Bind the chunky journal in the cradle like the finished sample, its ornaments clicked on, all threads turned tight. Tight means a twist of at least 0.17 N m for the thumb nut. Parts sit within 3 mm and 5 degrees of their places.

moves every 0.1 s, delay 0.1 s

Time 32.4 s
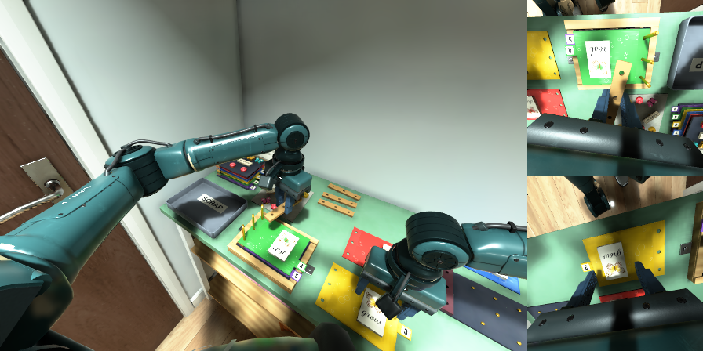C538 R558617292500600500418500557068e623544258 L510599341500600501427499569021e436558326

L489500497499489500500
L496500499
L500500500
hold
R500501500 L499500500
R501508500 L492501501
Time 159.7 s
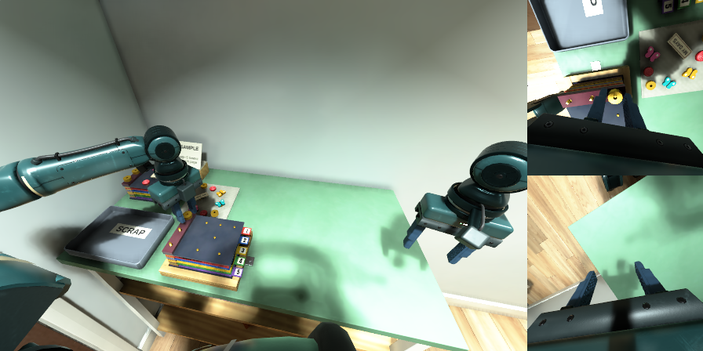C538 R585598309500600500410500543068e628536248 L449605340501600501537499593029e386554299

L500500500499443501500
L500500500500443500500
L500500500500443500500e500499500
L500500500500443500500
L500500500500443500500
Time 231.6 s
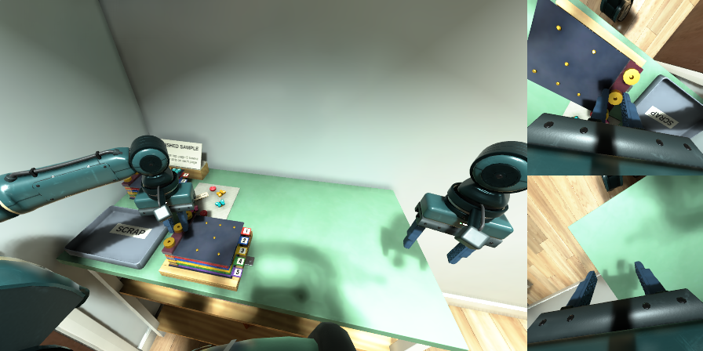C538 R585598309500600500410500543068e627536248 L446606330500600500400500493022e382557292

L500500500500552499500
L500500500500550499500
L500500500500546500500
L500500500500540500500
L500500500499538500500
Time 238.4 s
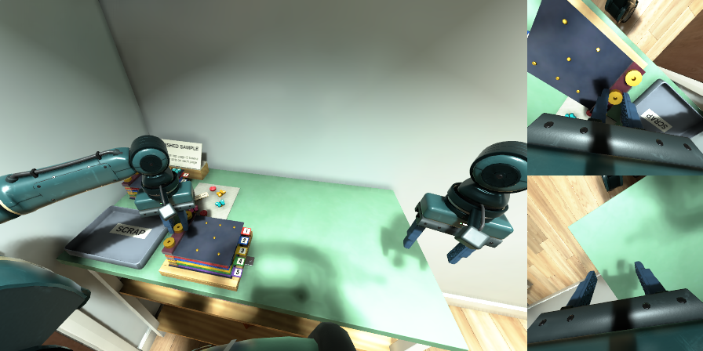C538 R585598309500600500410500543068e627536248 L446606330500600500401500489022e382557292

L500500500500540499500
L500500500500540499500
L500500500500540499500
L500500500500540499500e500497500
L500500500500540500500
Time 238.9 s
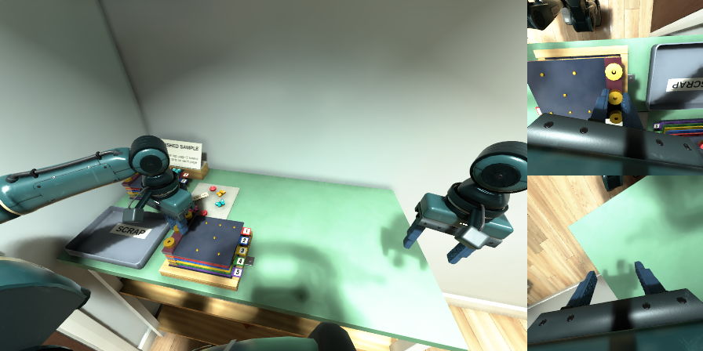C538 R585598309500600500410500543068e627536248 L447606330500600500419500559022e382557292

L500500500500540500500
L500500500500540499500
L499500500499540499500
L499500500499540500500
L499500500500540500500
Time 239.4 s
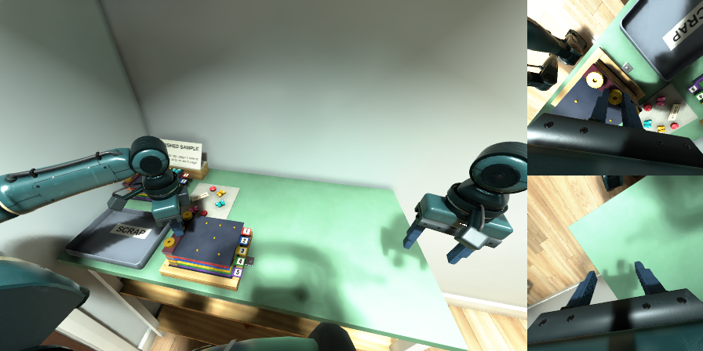C538 R585598309500600500410500543068e627536248 L447606330500600500472500596022e382557292

L499500500500540500500
L500500500500540500500
L500500500500540500500
L500500500500540500500
L500500500500540499500e500497500
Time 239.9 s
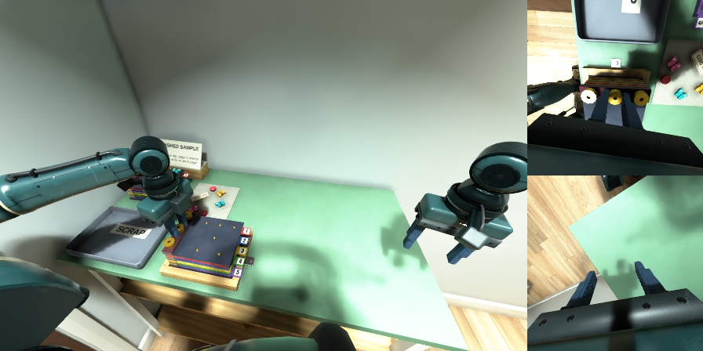C538 R585598309500600500410500543068e628536248 L447606330500600500544500590022e382557292

L500500501500540499500
L500500501500540499500
L500500501500540500500
L500500501500540500500
L500500501500539500500
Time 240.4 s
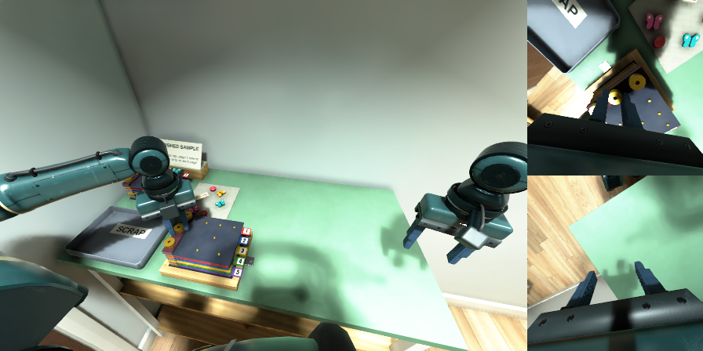C538 R585598309500600500410500543068e628536248 L447606330500600500593500538022e382556292

L500500500500495500500
hold
hold
hold
hold
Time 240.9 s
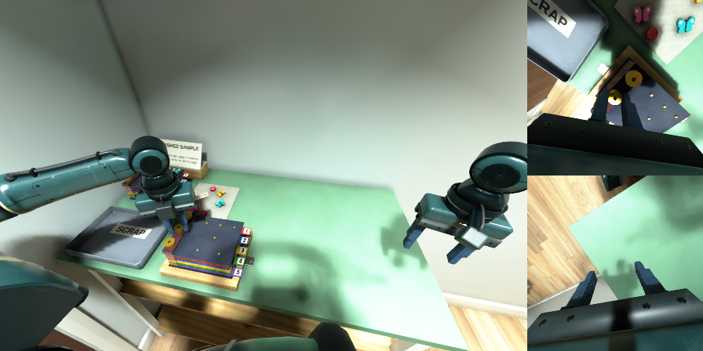C538 R585598309500600500410500543068e628536248 L447606330500600500596500527022e382556292

L500500500500519500500
L500500500500536500500
L500500500500529500500
hold
L500500500500503500500
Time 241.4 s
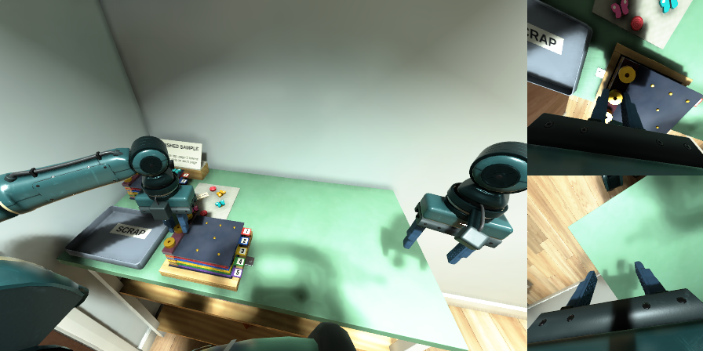C538 R585598309500600500410500543068e627536248 L447606330500600500600500496022e382556292

hold
L500500500500501500510
L500500500500501500507
hold
hold
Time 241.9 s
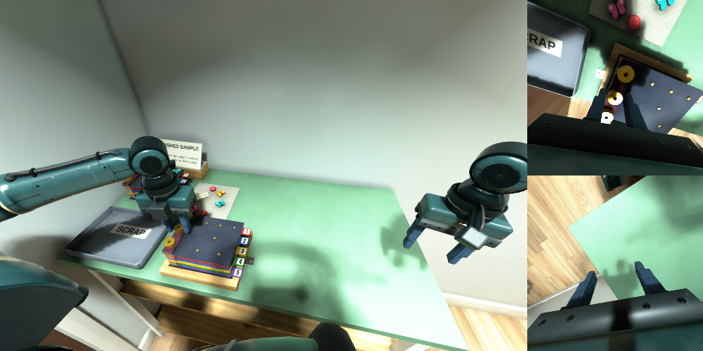C538 R585598309500600500410500543068e628536248 L447606330500600501600500493029e382556292

L500499500500500500505
L501490502500497500500
L503483507500491500500
L508487521500473500500
L513496534499456500500
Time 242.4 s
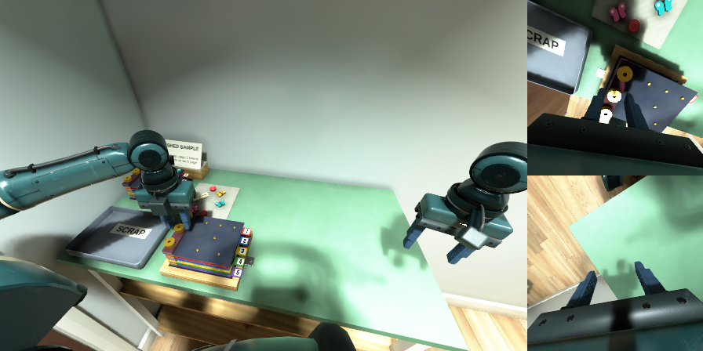C538 R585598309500600500410500543068e628536248 L447603331500600501600500499034e382556293

L515500541499446501500
L516501543500444501500e529511528
L516504541500444501500e529508525
L514507540500443501500
L513512537501443501500
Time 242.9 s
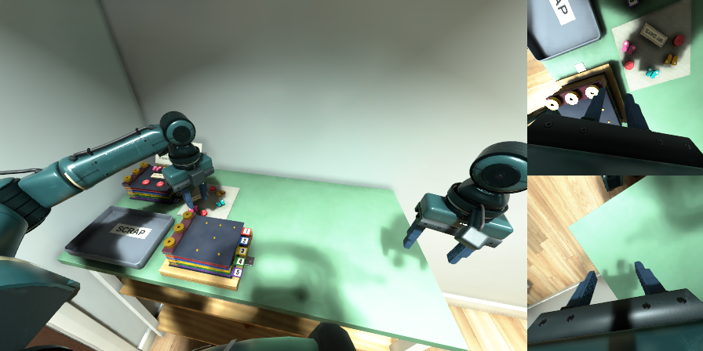C538 R585598309500600500410500543068e627536248 L455602352500600499561500580034e396562307

L513517535501443501500
L512522531501445501500
L510526527500447501500
L507524520500457501500
L504518513501470501500
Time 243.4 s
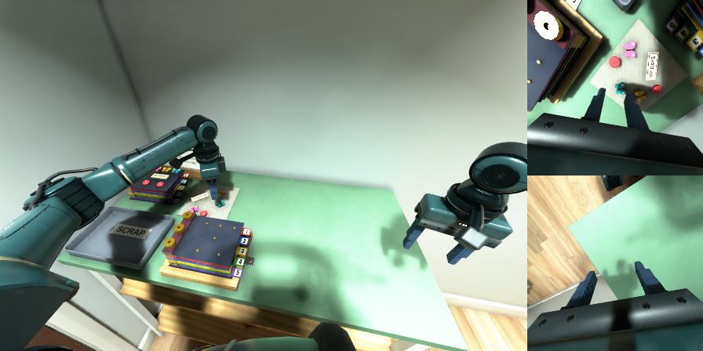C538 R585598309500600500410500543068e627536248 L461611370500600499464501593034e411569315

L502509507501485501500
L500503502501495500500
hold
L500500500
L500502500
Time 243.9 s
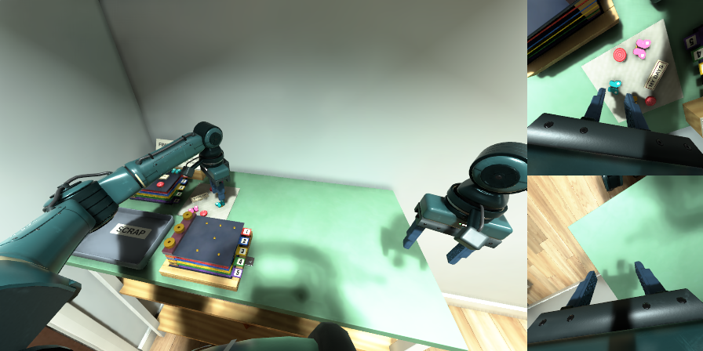C538 R585598309500600500410500543068e628536248 L462616373500600500439500579034e415571316

L501508500
L500515499
L500519499
L500518499
L501516499
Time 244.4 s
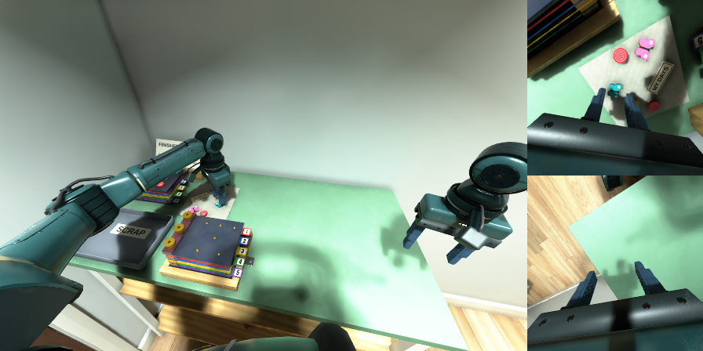C538 R585598309500600500410500543068e628536248 L463621373500600500439500580034e415573315

L500513499500500500476
L500507500
hold
hold
L500499500
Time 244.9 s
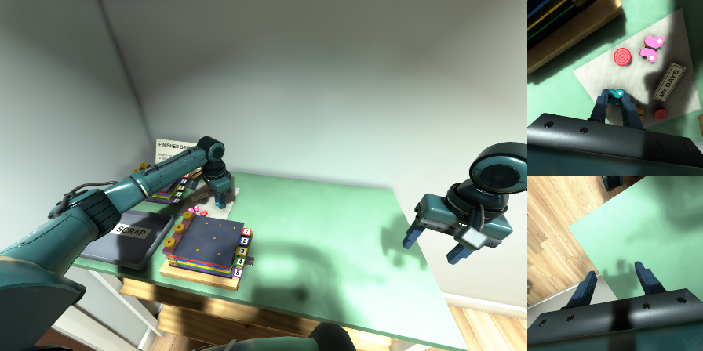C538 R585598309500600500410500543068e628536248 L463626373500600500439500580023e415575315

L500490500
L500479500500502500500
L501468498500508500500
L504462494500514500500
L510459484499519499500e493483504
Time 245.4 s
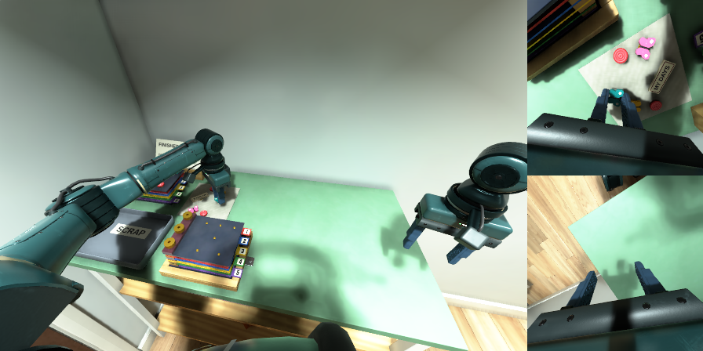C538 R585598309500600500410500543068e628536248 L463619373500600500443500582023e415572315

L516461473499522499500e493484503
L521469463500524500500e491484501
L525480456500524500500e492484501
L526491453499523500500e494487501
L527498453499522499500
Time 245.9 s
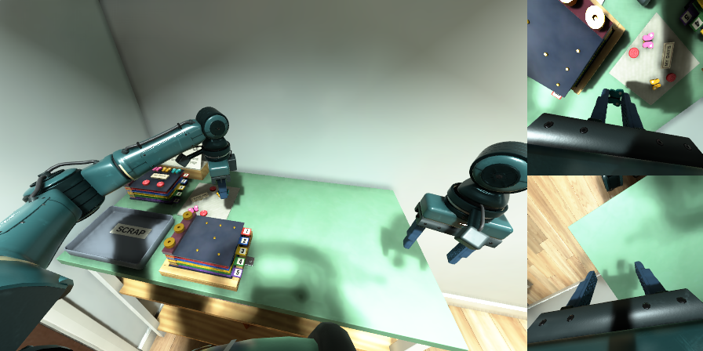C538 R585598309500600500410500543068e628536248 L472601357500600501480499598023e410564317

L526500455499522499500e503498502
L523501459499520500500e505495504
L517500469500515500500e506496504
L512501479500509500500e505500503
L506501489
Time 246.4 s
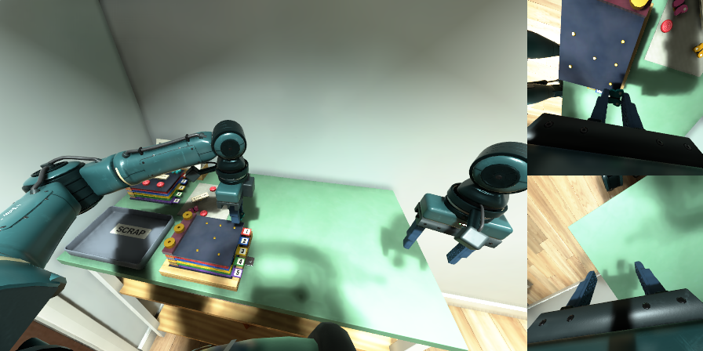C538 R585598309500600500410500543068e627536248 L483601335500600500517500599023e412561318

L502500497499502500500
L500500500
L500500500500500499500
hold
hold
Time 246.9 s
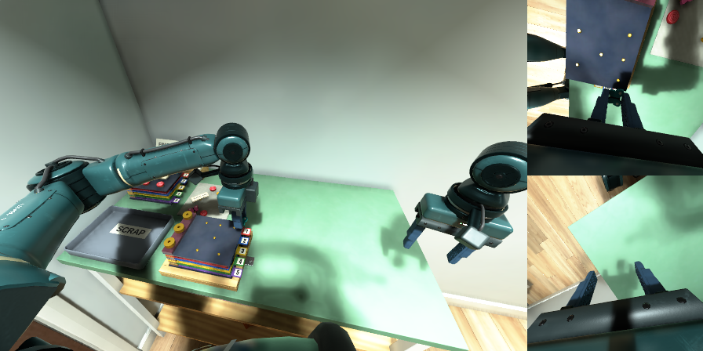C538 R585598309500600500410500543068e627536248 L485601332500600500521500598023e413561318

L494506502
L488512504500500501500
L488514504
L491513503
L495510502
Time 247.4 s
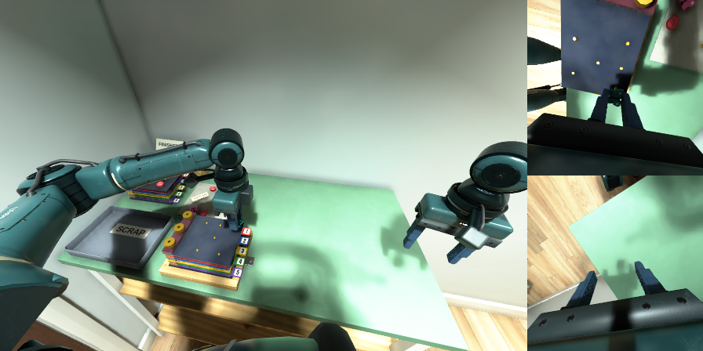C538 R585598309500600500410500543068e628536248 L481605333500600500521500598023e409562316

L498507501
L500506500
L500507500
hold
hold
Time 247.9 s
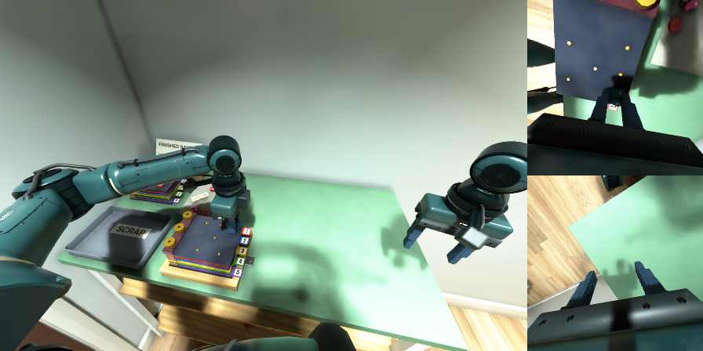C538 R585598310500600500410500543068e628536248 L480608334500600500521500598023e408564316

L500502501
L500499501
hold
L500498500
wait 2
L500499500500501500510
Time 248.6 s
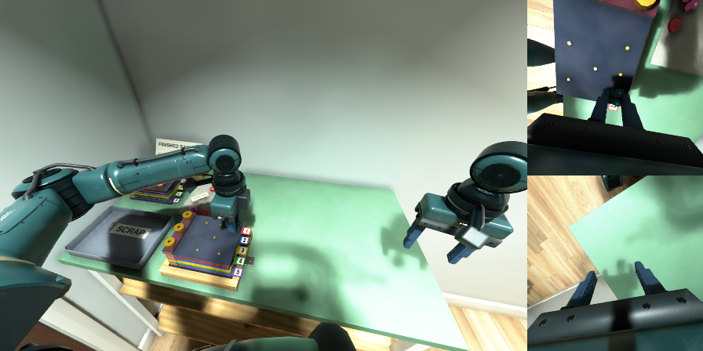C538 R585598309500600500410500543068e628536248 L480608334500600500520500598023e408563315

L500499500500501500506
L500498500
L500491500
L499483501500497500505
L492483508500485500500
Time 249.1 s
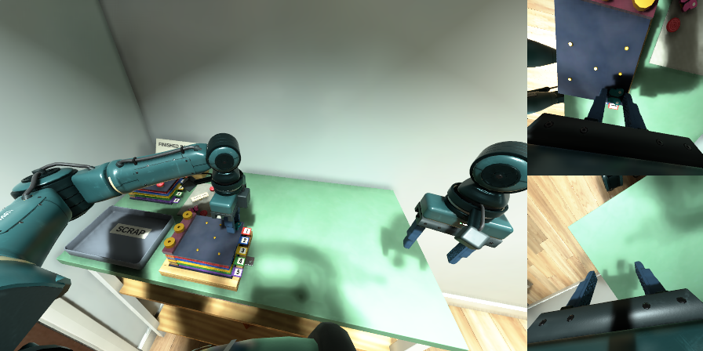C538 R585598309500600500410500543068e628536248 L480606334500600500521500598029e408563316

L484489516500471501500
L477495522500459501500
L473499525500453501500
L472501525500450500500
L473503525500449500500
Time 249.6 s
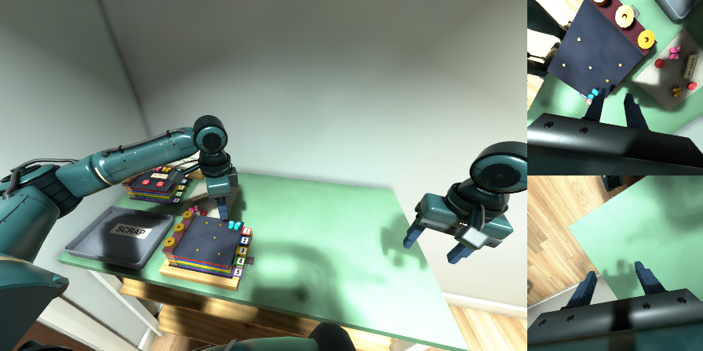C538 R585598309500600500410500543068e627536248 L471600342500600500466500594034e404560314

L475505524500450501500e491497494
L476509523500450501500
L477513522501450501500
L479518519500450501500
L482521517500451501500
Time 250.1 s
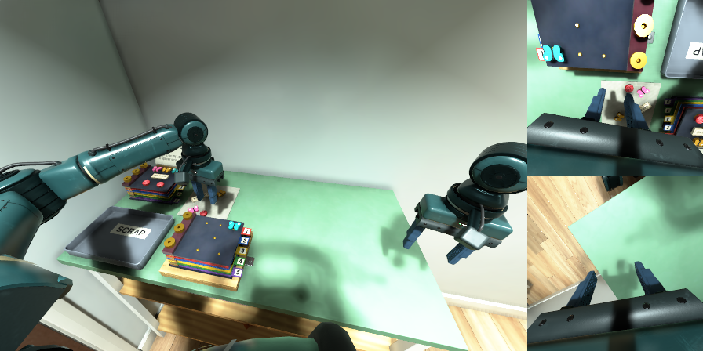C538 R585598309500600500410500543068e628536248 L457605356500600500402500520034e399561310

L484523515501453501500
L488520511501463501500
L492515507500474500500
L497508504500487500500
hold
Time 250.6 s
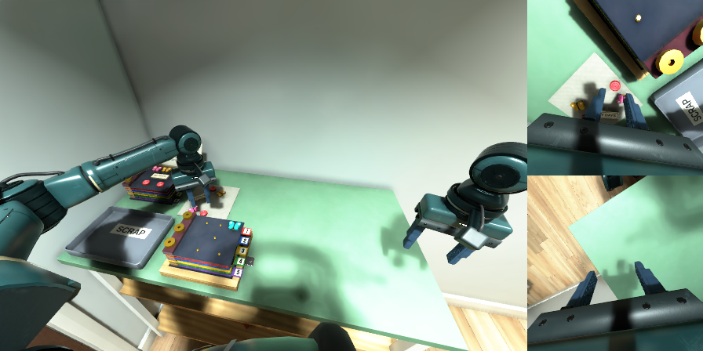C538 R585598309500600500410500543068e628536248 L451615362500600500410500457034e399565308

hold
hold
L500508499
L500517498e499502499
L500521498500500500500
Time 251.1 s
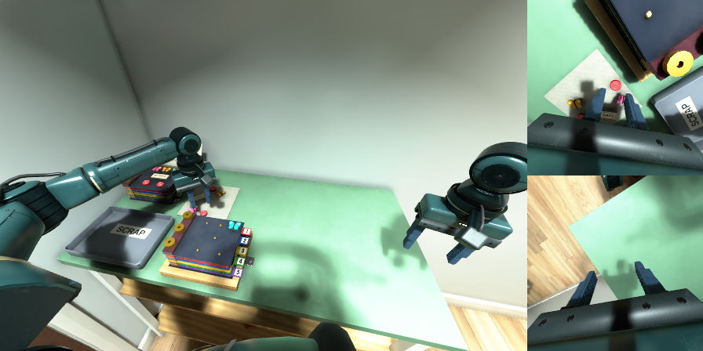C538 R585598309500600500410500543068e627536248 L451616363500600500412500453034e399565308

L500519499
L501517499
L501513500
L500508500
hold
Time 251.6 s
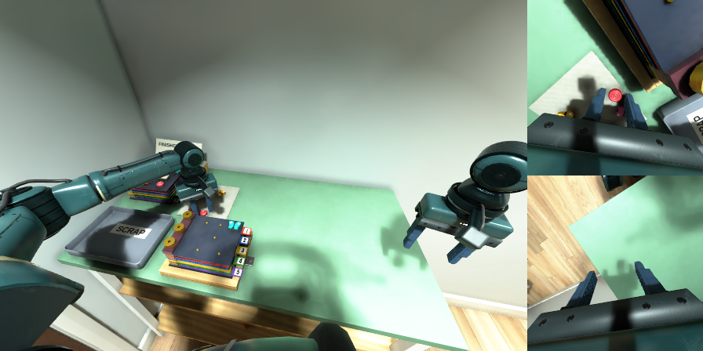C538 R585598309500600500410500543068e627536248 L451626362500600500412500453034e399568308

hold
L500499500500500500477
hold
hold
hold
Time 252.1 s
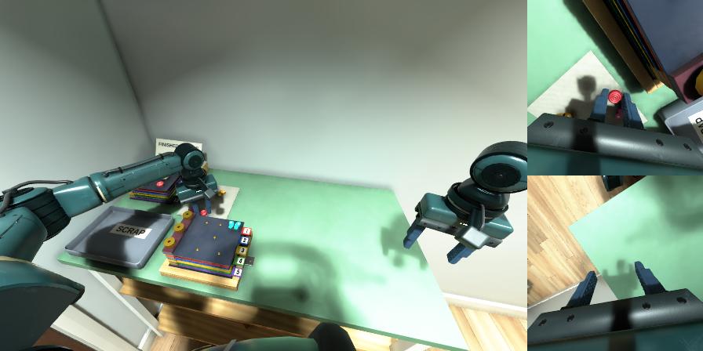C538 R585598309500600500410500543068e628536248 L451626362500600500412500453023e399568308

L500498501
L500490501
L500480500
L500469499
L501461496
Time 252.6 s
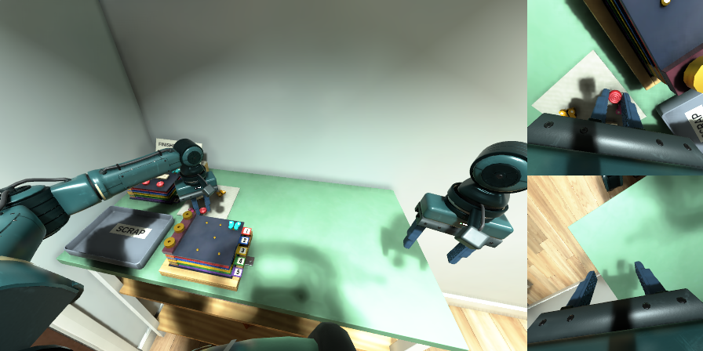C538 R585598309500600500410500543068e628536248 L451622362500600500412500453022e399566308

L503455489
L504455480500500500500
L507468466
L509485454e484491488
L510496448
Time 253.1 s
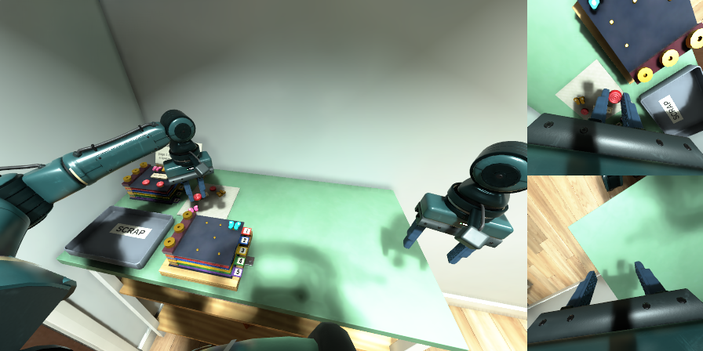C538 R585598309500600500410500543068e627536248 L452601353500600501412500453022e395560307

L511500446
L510502449
L509502454
L507501465
L505501477
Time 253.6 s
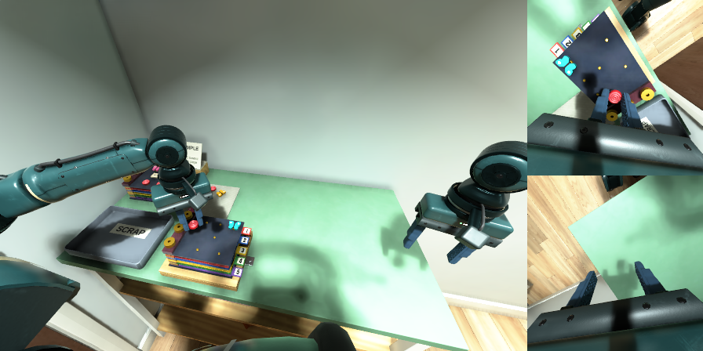C538 R585598309500600500410500543068e628536248 L457601326500600500412500453022e388558300

L502501488
hold
L500500500
hold
hold
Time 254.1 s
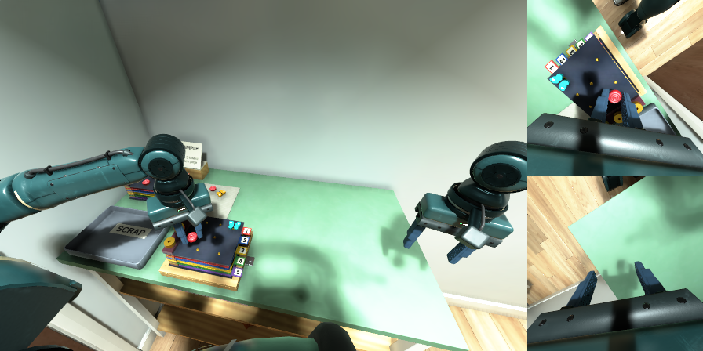C538 R585598309500600500410500543068e628536248 L458601320500600500412500453022e387558299

hold
L503506496
L505513493
L505515493
L504513495
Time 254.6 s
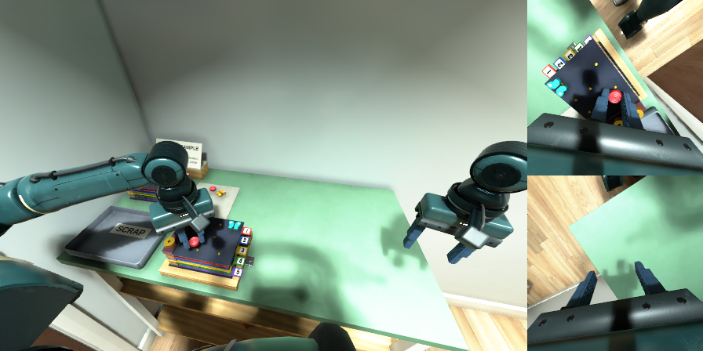C538 R585598309500600500410500543068e627536248 L460604318500600500412500453022e388559299

L502509497
L500506499501500500500
L500506500
L500507500
hold
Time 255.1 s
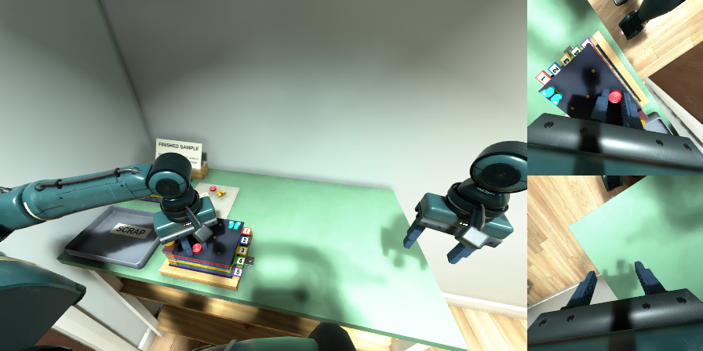C538 R585598309500600500410500543068e627536248 L461608317500600501412500453022e388561299

hold
L499502501
L499499501
L500498501
hold
hold
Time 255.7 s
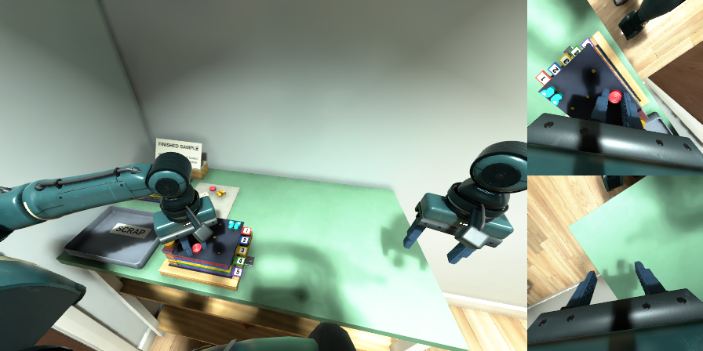C538 R585598309500600500410500543068e628536248 L461608317500600500412500453022e388561299

hold
L500499500500500500510
L499499500500500500507
hold
L500500500
L501494500
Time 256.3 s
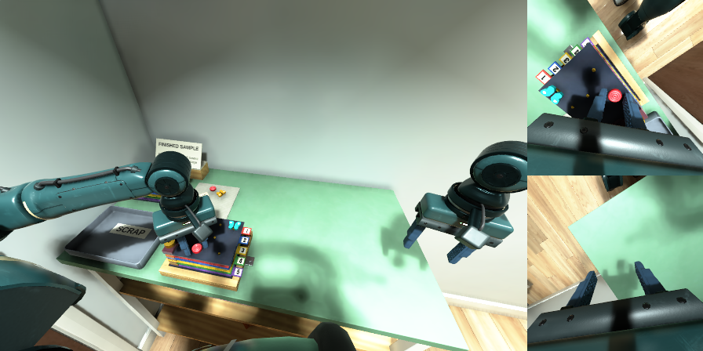C538 R585598309500600500410500543068e628536248 L460607317500600500412500453029e388561299

L500484500
L497481509500506500504
L491487524500518500500
L485494538500528500500
L482498546500534500500
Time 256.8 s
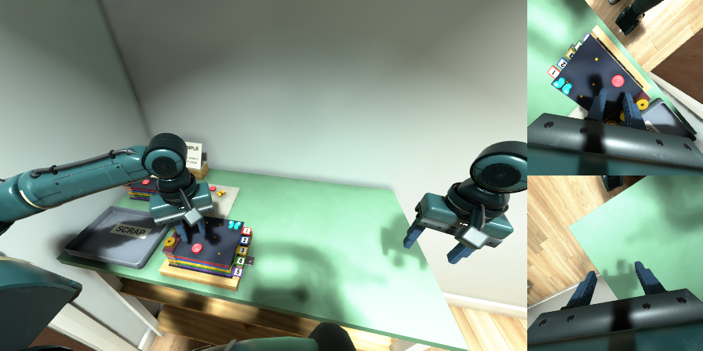C538 R585598309500600500410500543068e627536248 L457601326500600500403500475029e388558300

L480501549500538500500
L480503550500540500500
L480508550500541499500e507498508
L481515548500542500500
L483521543501541500500
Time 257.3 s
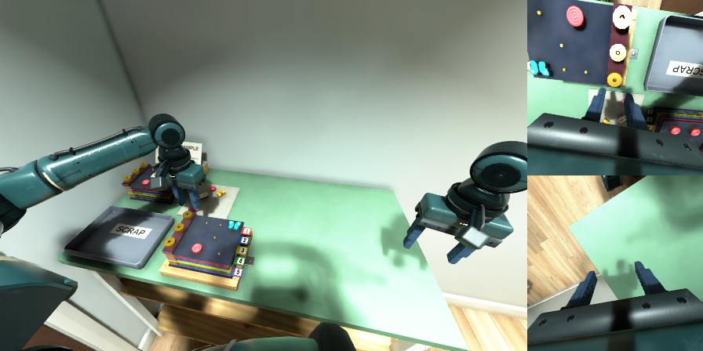C538 R585598309500600500410500543068e627536248 L448603350500600499407501538033e390558302

L486527536501538500500
L489527528501531500500
L493522519501522500500
L496514510501513500500
hold
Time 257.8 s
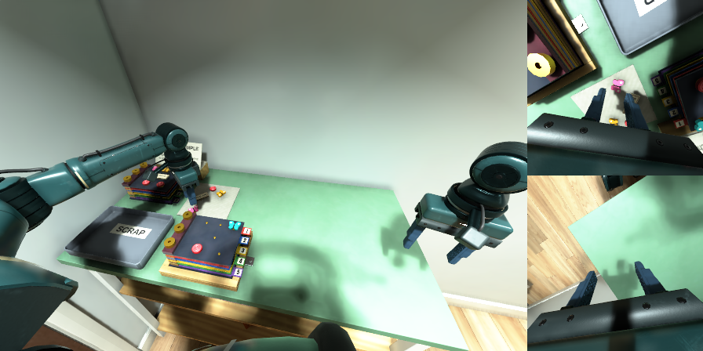C538 R585598309500600500410500543068e628536248 L442614365500600500441500581033e395561306

hold
L501500500500500500500
hold
hold
L500509500
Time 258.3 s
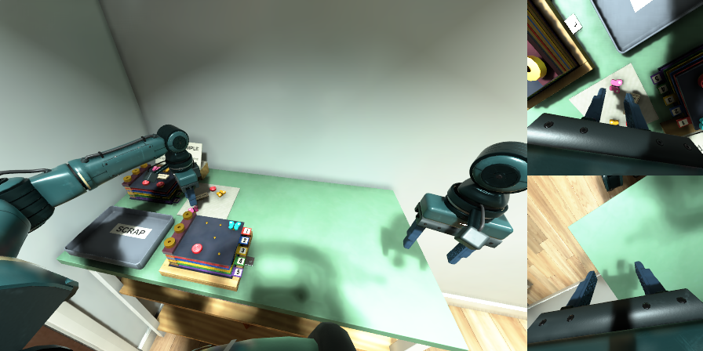C538 R585598309500600500410500543068e628536248 L442615366500600500443500582033e396562307

L499518500500501500500
L499522499
L499520500
L499517500
L500514500500500500477
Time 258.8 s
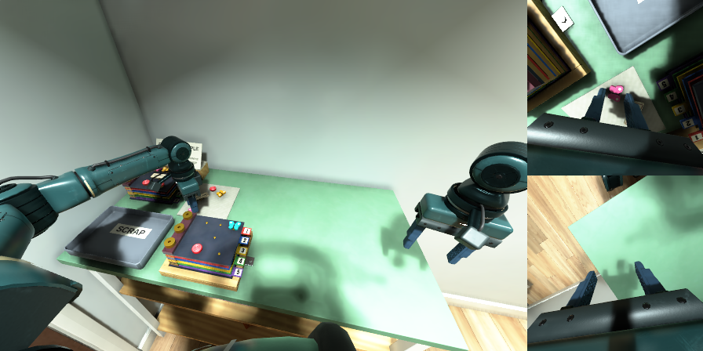C538 R585598309500600500410500543068e628536248 L442624366500600500444500583033e396565306

hold
L500503500
L500500500
L500499500
L500491500
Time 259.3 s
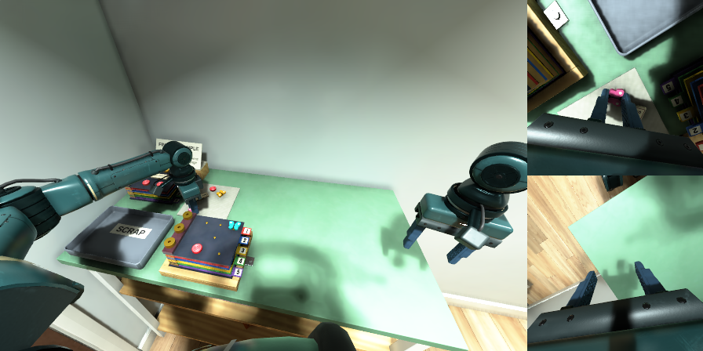C538 R585598309500600500410500543068e627536248 L442627366500600500444500583023e397566306

L500481500500501500500
L501471499500507500500
L503465498500513500500
L506459493500517500500
L511457487500520500500e496484501
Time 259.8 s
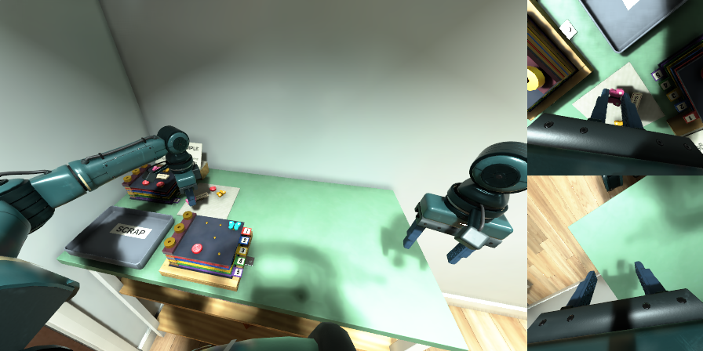C538 R585598309500600500410500543068e628536248 L443611364500600500459500591023e395561306

L520465478500522500500e497487501
L527477469499522499500
L531490462499523499500
L531497461500522500500
L530501463500520500500
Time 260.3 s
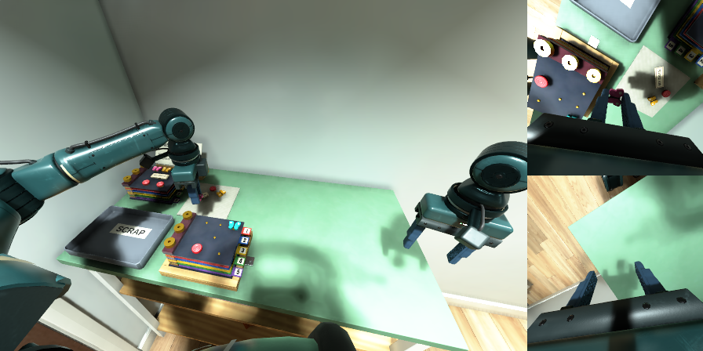C538 R585598309500600500410500543068e628536248 L455600350500600501494499600023e394557307

L527501468499518500500
L520501477499513500500
L514501484499509500500
L507501492
hold
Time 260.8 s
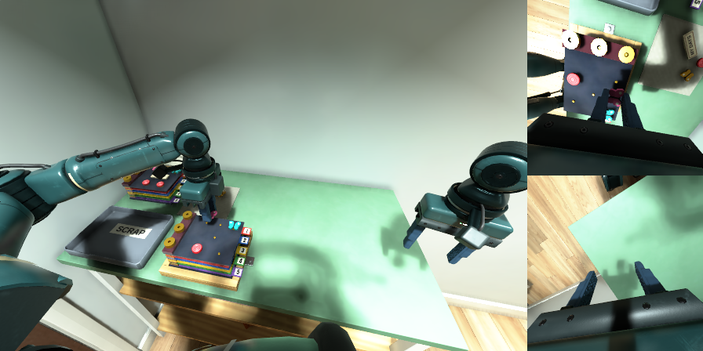C538 R585598309500600500410500543068e627536248 L465601336499600500520500598023e397559309

L500500500500500499500
hold
hold
L494506502
L489512504
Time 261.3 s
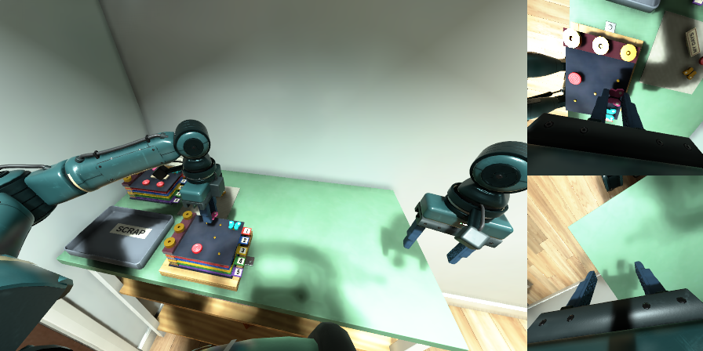C538 R585598309500600500410500543068e627536248 L466601336500600500520500598023e397560309

L489514503
L492513502
L496509501
L498506500
L500506500
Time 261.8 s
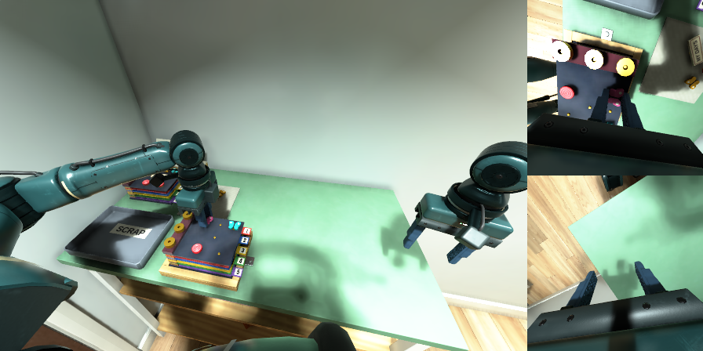C538 R585598309500600500410500543068e628536248 L461607338500600500520500598023e394561306

L500506500
L500505500500500501500
hold
hold
L499501501
L499499501500500500500
